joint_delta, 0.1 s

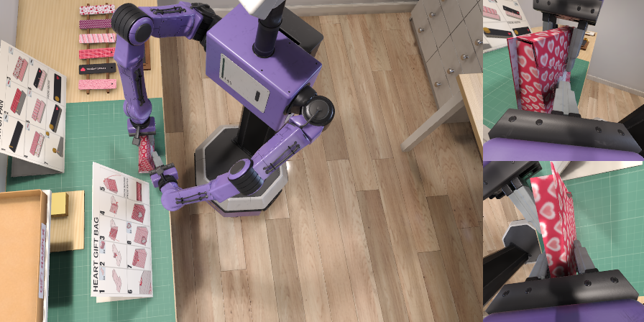R joints 132 7 4 124 -9 -2 139, 409 -211 84, 12 13 -98, 74 -67 0, 40. L joints 78 -5 37 54 56 -69 59, 419 -150 58, -40 -88 -27, -91 42 -4, 0. Torso joints 826. Base. Camera 758 392 1638, -32 -17 -93, -65 75 9

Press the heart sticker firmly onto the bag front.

R498501501499498497498496 L521529499539500503486500 B500500500
